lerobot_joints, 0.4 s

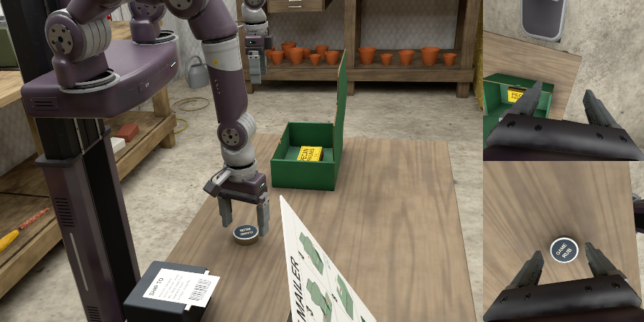R joints 10 49 37 88 -3 6 -81, 399 -250 39, 0 -1 -100, -96 27 0, 80. L joints 14 39 -12 143 1 11 -15, 339 257 217, 0 0 -100, 0 100 0, 80. Torso joints 827. Base. Camera 643 -1109 640, -24 86 -45, 97 23 -8
{"right_j1.pos": 10.1, "right_j2.pos": 49.1, "right_j3.pos": 37.4, "right_j4.pos": 87.5, "right_j5.pos": -3.2, "right_j6.pos": 6.0, "right_j7.pos": -81.0, "right_grip.pos": 85, "left_j1.pos": 14.0, "left_j2.pos": 38.6, "left_j3.pos": -12.0, "left_j4.pos": 142.6, "left_j5.pos": 1.0, "left_j6.pos": 10.8, "left_j7.pos": -15.0, "left_grip.pos": 85, "t1.pos": 826.7, "forward.pos": 0.0, "left.pos": 0.0, "turn_left.pos": 0.0}

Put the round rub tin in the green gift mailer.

{"right_j1.pos": 10.3, "right_j2.pos": 53.3, "right_j3.pos": 37.3, "right_j4.pos": 85.0, "right_j5.pos": -0.2, "right_j6.pos": 4.3, "right_j7.pos": -84.2, "right_grip.pos": 70, "left_j1.pos": 14.0, "left_j2.pos": 38.6, "left_j3.pos": -12.0, "left_j4.pos": 142.7, "left_j5.pos": 0.9, "left_j6.pos": 10.7, "left_j7.pos": -14.9, "left_grip.pos": 85, "t1.pos": 826.8, "forward.pos": 0.0, "left.pos": 0.2, "turn_left.pos": 0.0}
